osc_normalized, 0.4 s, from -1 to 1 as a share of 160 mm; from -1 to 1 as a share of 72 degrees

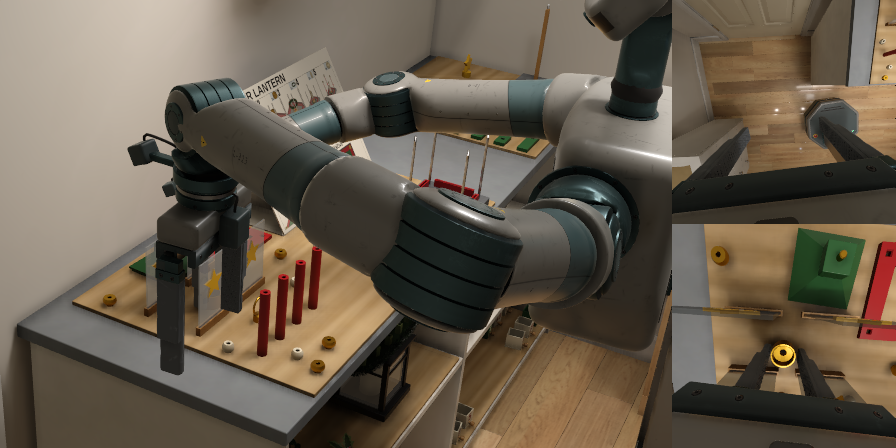R 721 -112 28, -1 0 -100, -17 -99 0, 49. L 426 477 391, 0 0 -100, 0 -100 0, 128. Base. Camera -44 1377 1068, 30 -83 -47, -92 -38 8

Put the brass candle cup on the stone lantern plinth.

[0.005, -0.001, 0.098, 0.000, 0.000, 0.000, 0.41, 0.000, 0.000, 0.000, 0.000, 0.000, 0.000, -1.00, 0.000, 0.000, 0.000]
